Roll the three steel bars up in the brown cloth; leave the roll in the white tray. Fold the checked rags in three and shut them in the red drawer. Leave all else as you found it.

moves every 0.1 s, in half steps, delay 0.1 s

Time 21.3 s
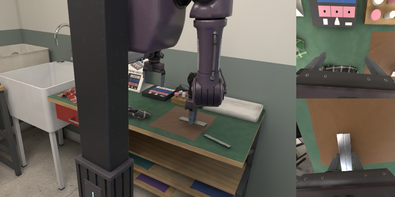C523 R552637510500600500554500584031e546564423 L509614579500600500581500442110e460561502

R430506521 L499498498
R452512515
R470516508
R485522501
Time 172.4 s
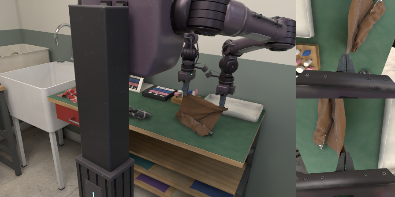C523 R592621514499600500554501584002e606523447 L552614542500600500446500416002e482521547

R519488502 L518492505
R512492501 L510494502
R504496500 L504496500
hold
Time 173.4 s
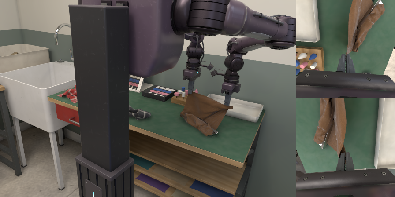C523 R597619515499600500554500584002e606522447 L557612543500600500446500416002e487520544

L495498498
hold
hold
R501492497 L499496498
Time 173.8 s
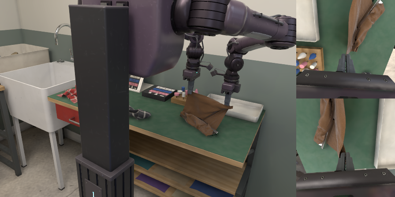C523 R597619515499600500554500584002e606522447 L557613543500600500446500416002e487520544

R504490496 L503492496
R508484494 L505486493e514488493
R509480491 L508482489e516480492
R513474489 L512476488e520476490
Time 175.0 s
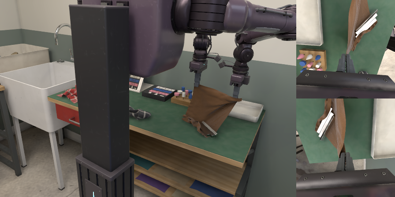C523 R604606510499600500554500584002e610513441 L564600538500600500446500416002e494504541

R504466494e500462504 L500468491
R502466495e499464503 L500468491e505476493
R503466492e498466501 L500468491e506470490
R503470492e498472501 L500470491e506474490
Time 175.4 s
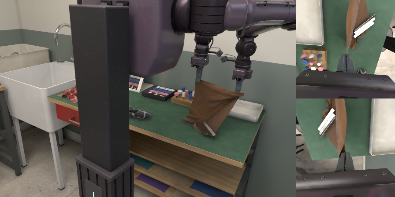C523 R605600509499600500554500584002e610505440 L564593536500600500446500416002e494500540

R502474495e498478501 L498476492e505486493
R500480496 L497482495
R499486498 L496488497
L497494499
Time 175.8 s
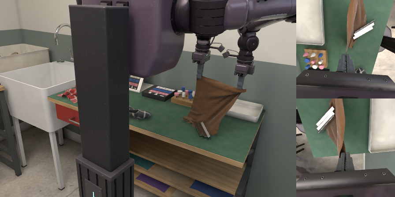C523 R606594508499600500554500584002e610500438 L565588535500600500446500416002e494495539

R497496499
hold
hold
hold
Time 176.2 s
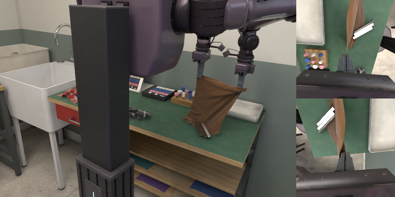C523 R606594508499600500554500584002e610500438 L565588535500600500446500416002e494495539

hold
R495496498
hold
hold
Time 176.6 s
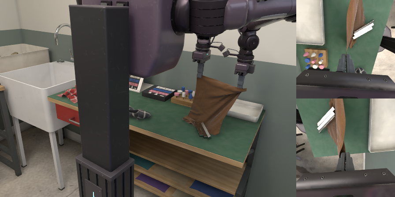C523 R606594508499600500554500584002e610500438 L565588535500600500446500416002e494495539

hold
hold
R500500496 L500500496499500498500
R505502491 L505504491497500495500
R511508486 L511510486496500491500
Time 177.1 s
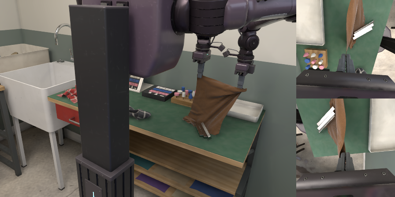C523 R606594508499600500554500584002e610500438 L566588534501600500446500416002e494495539

R518512482 L517514480493500490500
R522516478 L522516476492500488500
R525516474 L525518474491500487500
R526516472 L527520473490500485500
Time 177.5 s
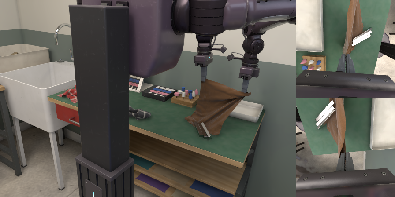C523 R611597503499600500554501584002e611501435 L571591530509599494446500416002e493498540

R527516473 L527520473490500485500
R525516474 L527518473492500484500
R525514474 L527516473493500486500
R529512472 L527514473493500490500
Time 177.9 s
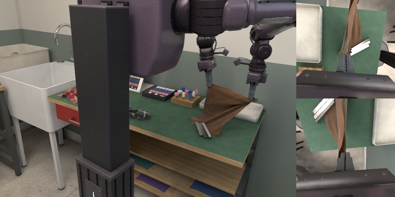C523 R617602498499600500554500584002e613503430 L577596524520597488446500416002e493504542

R531510472 L529510472494500492500
R531510473e501500493 L529510472496500493500
R530508474e501500493 L529510472496500493500
R530506474e502504490 L529510472496500493500
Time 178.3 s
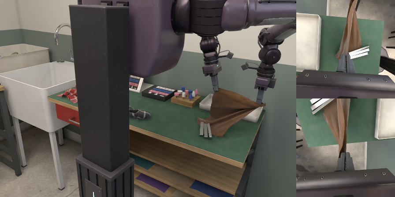C523 R625605492499600500554500584002e613504426 L585599519525595484446500416002e495508540

R531508473e501506493 L528508475496500493500
R530508474e503502492 L530508474496500493500
R530508474e503504492 L529510472495500494500
R531508472e499504498 L530508474496500493500
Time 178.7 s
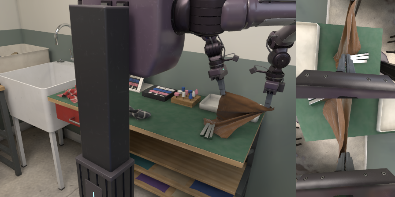C523 R632607487499600500554500584002e614504422 L592601513530593481446500416002e499512536

R529508472 L528508475496500493500
R527504478 L524506477496500493500
R523504480 L522506480497500495500
R516504483 L514504484498500496500
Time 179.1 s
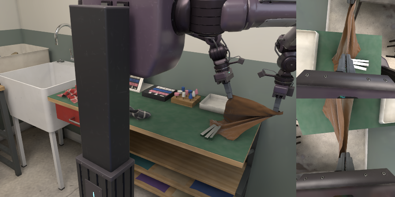C523 R639609481499600500554500584002e614505420 L599604508534591478446500416002e503515532

R508502489 L506502490
R502498495 L502500495499500498500
L497498499
hold
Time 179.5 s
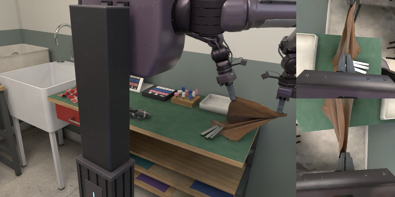C523 R641610479499600500554500584002e614506419 L601605506535591478446500416002e505517529

hold
hold
hold
R497494504501500497500 L496494502
R498488510 L495490509502498499500
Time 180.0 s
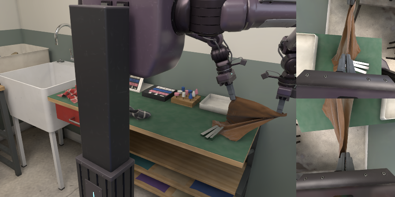C523 R641610480500600500554500584002e614505419 L601604506536591477446500416002e504517530

R497482517502500499500 L495484518504498498500
R496476524504500498500 L495478527505500497500
R495472531503500496500 L496474533507498496500
R494470534503500496500 L496472533507498496500e501476506
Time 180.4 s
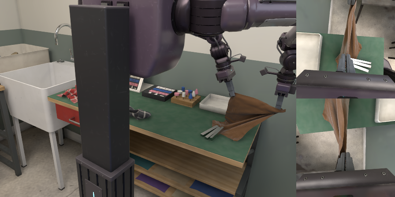C523 R641606484501600502554498584002e614505420 L601601511537591481447504416002e503515531

R494470534504500496500 L496470533507498496500
R496470533505500497500 L496470533507498496500
R496468533504500498500 L496470533507498496500
R494468534503500496500 L494470534508498498500
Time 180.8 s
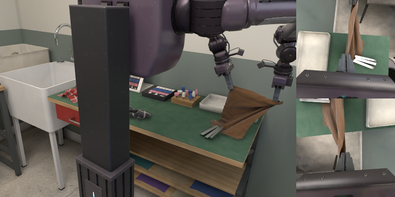C523 R640600492503600505554494584002e614503423 L601595519540591486448510415002e501510534

R490468534504500496500 L490470534508498498500
R485468532504500496500 L486468534508498498500
R476466532505500497500 L476468532510498502500
R469464533505500497500 L467468532509498505500
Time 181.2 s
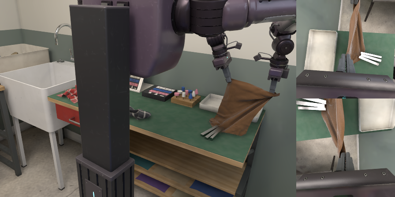C523 R637593501505599509554490584002e613500427 L598587527540591494450516415002e497504538

R466466530 L464466531509498505500
R463466529503500496500e495482521 L460468533511498504500
R464464531504500496500 L460468533511498504500
R464466531505500497500 L460466533510498506500
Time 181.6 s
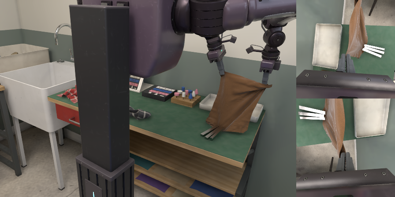C523 R631586507507599511554487583002e612498428 L591581534538593500450521416002e493499541

R463468529505500497500 L461468530510498506500
R463468529 L461470530509498505500
R460472531503500496500 L458472532509500505500e479472508
R454476534503500496500 L453478536510500506500
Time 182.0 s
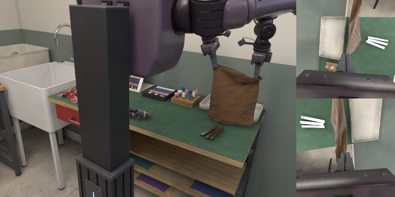C523 R624580514509599514554483583002e611495431 L584574541534594508450525417002e488493543

R451484536504500498500 L447486537507498505500
R449490536504500498500 L444492536505498506500
R444494536 L442494540504498507500
R444498536502500499500 L442496540504498507500
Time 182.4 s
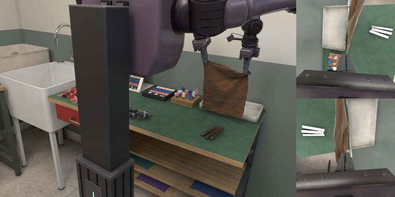C523 R613577522511598517553480582002e610493437 L572572549529595513450527418002e481489547

R444498536504500498500e484496544 L441498538504500507500
R444496536 L441498538505500506500
R444494536504500498500 L441498538505498506500e469492509
R444496536 L441498538504498507500e468490507
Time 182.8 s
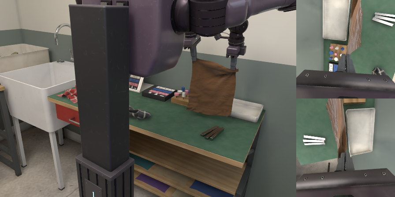C523 R600576532512598519553478582002e606493448 L558572559524596517449527418002e470487550

R444498536502500499500 L441496538504500507500e468492507
R445496538504500498500 L441496538504500507500e468496507
R445496538 L441498538504498507500e468498507
R446496535504500498500e466490548 L444498536504498507500e470496506
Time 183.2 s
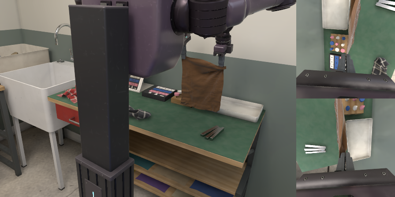C523 R588576540513597520553476581002e600493457 L545571568518596519448526418002e461485552

R452498533e465482542 L448496535505498506500
R458496527e468492538 L454496529504500504500
R469496518502500499500e477500527 L468496520502500504500
R481498512 L479498512502500504500
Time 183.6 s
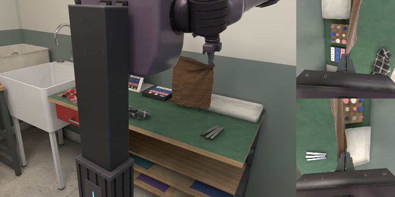C523 R579576547514597521553475581002e595490463 L536571575515596521448526419002e455484553

R493500504 L490498503
hold
R500498496 L501498497
hold
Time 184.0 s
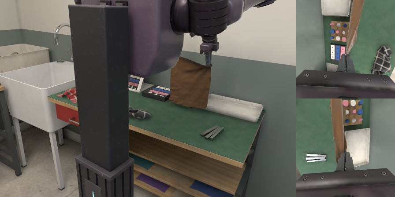C523 R578576548514597522553474581002e593490465 L534571576514597522448526419002e453484553

hold
hold
R501498497 L500498496
R503500496 L502498495
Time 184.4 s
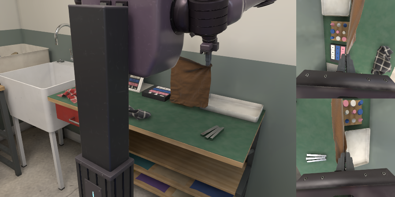C523 R578576548514597522553474581002e593490465 L534571576514597522448526419002e454484553

hold
hold
hold
hold
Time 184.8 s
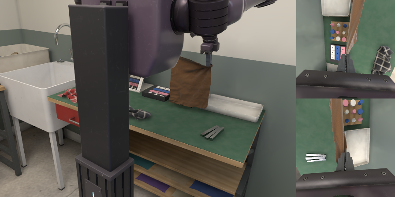C523 R578576548514597522553474581002e593490465 L535571576514597522448526419002e454484553

hold
hold
hold
hold
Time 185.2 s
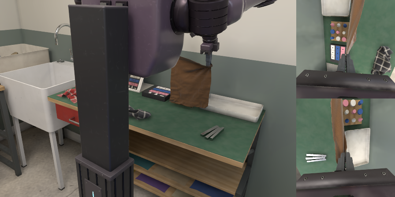C523 R578576548514597522553474581002e593490465 L535571576514597522448526419002e454484553

hold
hold
hold
hold
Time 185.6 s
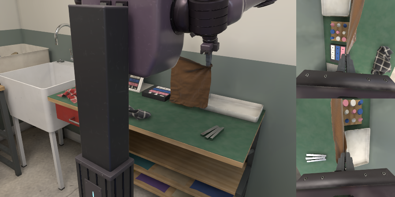C523 R578576548514597522553474581002e593490465 L535571576514597522448526419002e454484553

hold
hold
R501502497 L500502500
R503510501 L501510502
R504520504 L503518505
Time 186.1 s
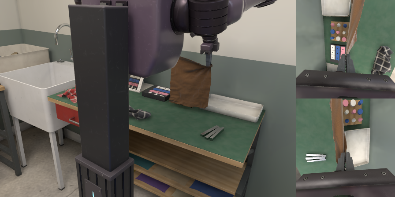C523 R578576548514597522553474581002e593490465 L535571576514597522448526419002e454484553

R507528505 L504524509
R506532504 L501528506
R501532497 L496530497
R493528486 L490530485
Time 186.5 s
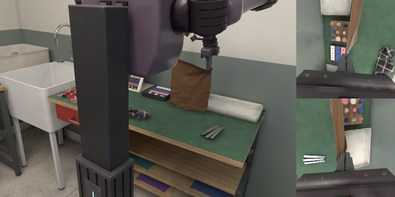C523 R579582550514597522553474581002e593494467 L536576578514597522448526419002e455487554

R486526476 L483528475
R481528467 L476528465
R477530462 L473532460
R475534459 L473536455e493512504
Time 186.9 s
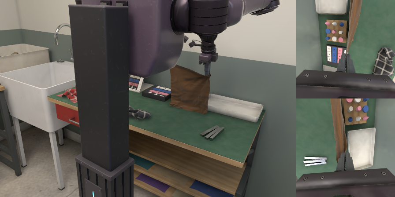C523 R577589545514597522553474581002e595497466 L532583574514597522448526419002e453490555

R474536457 L473540453e493514504
R474536457e504514496 L471540454e491518504
R474538457e504514498 L471540454e493520504
R473536460 L472540456e497520504
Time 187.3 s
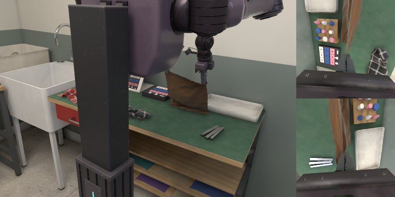C523 R571597537514597522553474581002e597500463 L526592564514597522448526419002e450493556

R473536458 L471542454e497522504
R475538459502500499500 L472542456502500499500e497522504
R476540461504500498500 L473542458504500498500e497526504
R476540461504500498500 L474542457e499526503
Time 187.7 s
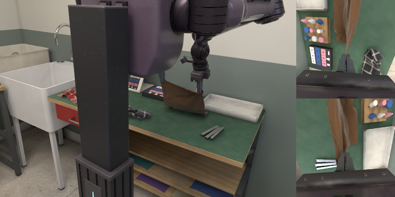C523 R566605528514596522553474581002e598504462 L520602555514596523448527419002e448497556

R476540461503500496500 L474544457504500498500e505526502
R477538462504500496500 L475544459504500496500e506528504
R477540462505500497500 L473544460504500496500e495538503
R475540463504500498500 L473544458e488552499
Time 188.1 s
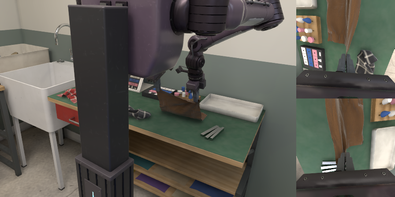C523 R560616519517595526552469580002e598511462 L514613545517595526449531420002e448506557

R475540463504500498500 L475544459504500498500
R477540462505498497500 L474544461505500497500e498546496
R478538464507498496500 L476540461507500496500e488554495
R479536466506500495500 L477540462506500495500
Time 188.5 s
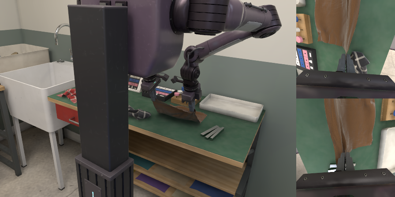C523 R555624512518594528551466579002e598516463 L509622537518594528449534421002e447514557

R480534468508500494500 L479540466508500494500e488544493
R480534469508500494500 L480538468510500493500e486546489
R481534471511500495500 L480536468510500493500e483544488
R484532472511500495500e492542493 L480534469509500496500e490536489
